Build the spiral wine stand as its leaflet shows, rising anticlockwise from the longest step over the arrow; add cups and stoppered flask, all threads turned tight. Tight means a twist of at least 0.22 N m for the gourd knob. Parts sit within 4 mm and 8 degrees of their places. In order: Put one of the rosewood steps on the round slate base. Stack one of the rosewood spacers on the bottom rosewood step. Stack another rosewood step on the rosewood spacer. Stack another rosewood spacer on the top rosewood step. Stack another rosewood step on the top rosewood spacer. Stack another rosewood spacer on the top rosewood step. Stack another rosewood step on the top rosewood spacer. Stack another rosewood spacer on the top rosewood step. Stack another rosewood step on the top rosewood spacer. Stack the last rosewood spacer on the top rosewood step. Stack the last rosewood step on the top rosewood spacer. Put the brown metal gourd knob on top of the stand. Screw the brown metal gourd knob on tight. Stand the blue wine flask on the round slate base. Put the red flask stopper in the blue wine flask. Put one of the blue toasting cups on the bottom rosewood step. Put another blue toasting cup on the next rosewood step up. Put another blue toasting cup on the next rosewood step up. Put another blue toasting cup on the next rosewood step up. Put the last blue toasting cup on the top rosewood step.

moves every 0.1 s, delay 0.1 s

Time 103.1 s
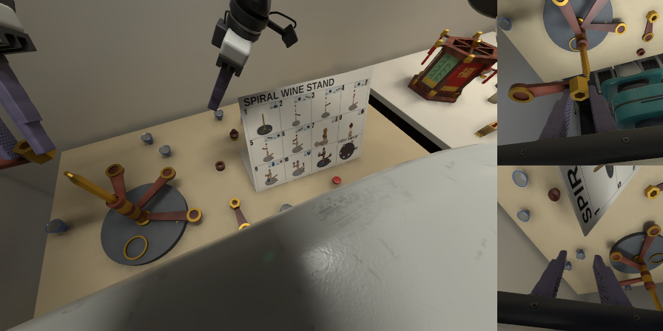C557 R477574347456590505489500401047e579510323 L420553287511584447598500520030e399493249 E477557

L510506493500512500500e503498501
L506510495499507500500e500502502
L502507498e499502501
hold
hold
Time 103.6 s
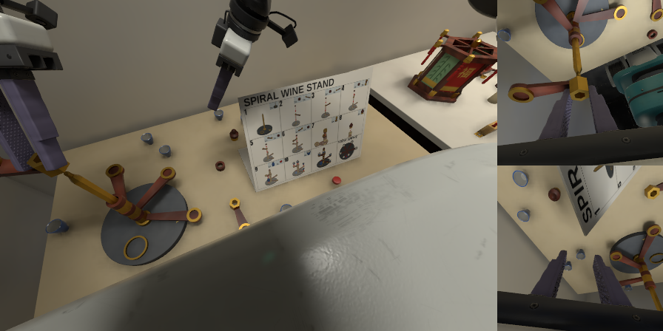C557 R477574347456590505489500401047e579510323 L424557284502584445600500504030e399493250 E477557

hold
L501506501
L501512501
L500515500500500500500
L500515500
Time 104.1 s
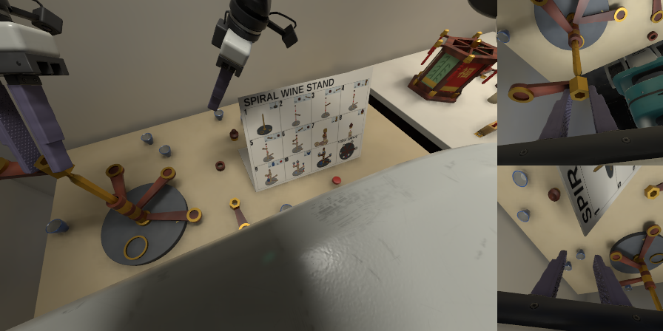C557 R477574347456590505489500401047e579510323 L424560284502583445600500504030e398495251 E477557

L500515500
L500515500e500504502
L500519500e500504502
L500525502e498508504
L500532502e496513506
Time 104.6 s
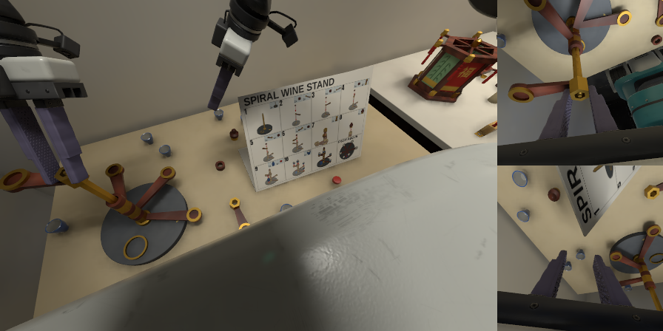C557 R477574347456590505489500401047e579510323 L424570284502583445600500504030e397498252 E477557

L500537502e496517507
L500536502e493523506
L500531502e493523505
L500523502e496515504
L500516502501500500513e499508503
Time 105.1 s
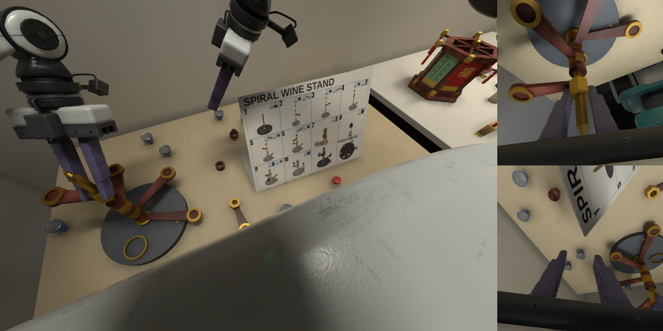C557 R477574347456590505489500401047e579510323 L424588284502583445600500504030e394509255 E477557

L500508502
hold
hold
hold
hold
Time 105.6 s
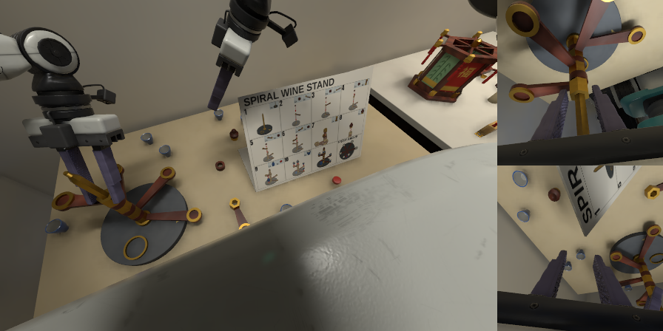C557 R477574347456590505489500401047e579510323 L424591284502584445600500504043e394510256 E477557

R508488504 L500497507
R518475508 L500495513
R524465511 L501495515500498500500
R527461511 L502495514500496500500
R528459511500500499500e514489490 L503496512500495500500
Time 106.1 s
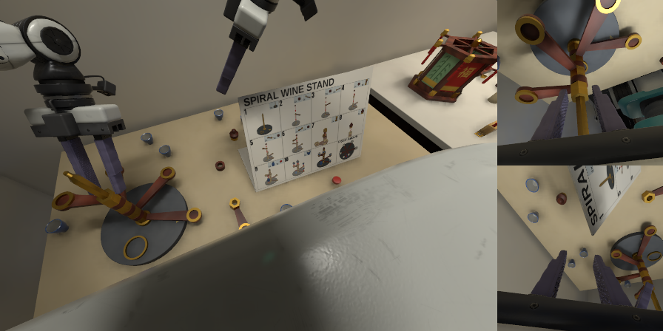C557 R489558352456590505489500401047e586508319 L424588291505584446600500508043e397511259 E477557

R527460511e510488491 L504496509500494500500
R523467510e507492493 L504497508500494500500
R518476508e505495495 L504498508500494500500
R510486504 L505498508500493500500
L506497507500491500500
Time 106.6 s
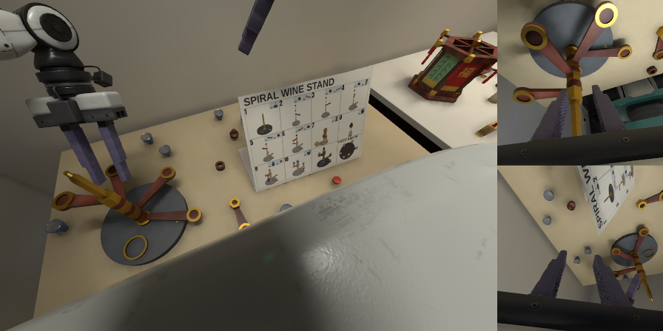C557 R498544356457590505489500401047e590504316 L426587295511584446598500519043e399512261 E477557

L506497507500490500500
L507497508500490500500e502498500
L508497508500489500500e502497500
L509497508500487500500e501499501
L509497508500486500500
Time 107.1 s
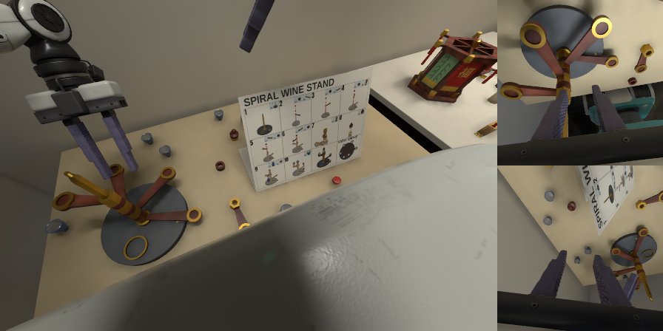C557 R498544356457590505489500401047e590504316 L431585300522584450592500540043e400512262 E477557

L509497508500485500500
L511497509500484500500
L512497509500483500500e492505495
L511497509501482500500
L511497509500482500500
